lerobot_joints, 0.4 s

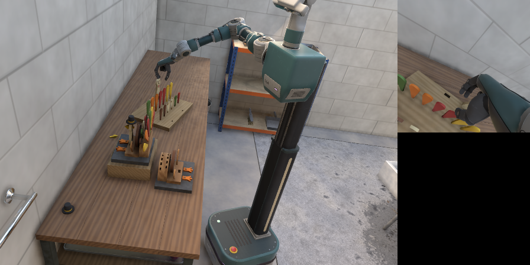R joints 75 98 -100 93 58 -36 56, 421 -609 218, 4 2 -100, 77 -63 2, 32, tips 15 23 125, 24 70 126, 6 70 125, -10 40 66, -21 39 59. Torso joints 862. Base. Camera 907 1035 960, -36 -76 -54, -93 35 13
{"j1.pos": 74.8, "j2.pos": 97.7, "j3.pos": -99.5, "j4.pos": 92.6, "j5.pos": 57.8, "j6.pos": -36.1, "j7.pos": 56.5, "grip.pos": 34, "thumb_x.pos": 15.1, "thumb_y.pos": 23.0, "thumb_z.pos": 124.6, "index_x.pos": 23.9, "index_y.pos": 70.4, "index_z.pos": 125.5, "middle_x.pos": 6.1, "middle_y.pos": 70.0, "middle_z.pos": 125.1, "ring_x.pos": -9.8, "ring_y.pos": 39.7, "ring_z.pos": 65.5, "little_x.pos": -21.0, "little_y.pos": 39.5, "little_z.pos": 59.4, "t1.pos": 861.9, "forward.pos": 0.0, "left.pos": 0.0, "turn_left.pos": 0.0}

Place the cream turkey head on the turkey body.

{"j1.pos": 71.8, "j2.pos": 93.3, "j3.pos": -98.6, "j4.pos": 71.1, "j5.pos": 79.5, "j6.pos": -29.2, "j7.pos": 31.8, "grip.pos": 33, "thumb_x.pos": 15.3, "thumb_y.pos": 23.7, "thumb_z.pos": 123.8, "index_x.pos": 23.9, "index_y.pos": 70.4, "index_z.pos": 124.8, "middle_x.pos": 6.1, "middle_y.pos": 70.0, "middle_z.pos": 125.1, "ring_x.pos": -9.8, "ring_y.pos": 39.7, "ring_z.pos": 65.5, "little_x.pos": -20.8, "little_y.pos": 39.5, "little_z.pos": 59.6, "t1.pos": 861.8, "forward.pos": 0.0, "left.pos": 0.0, "turn_left.pos": 0.0}
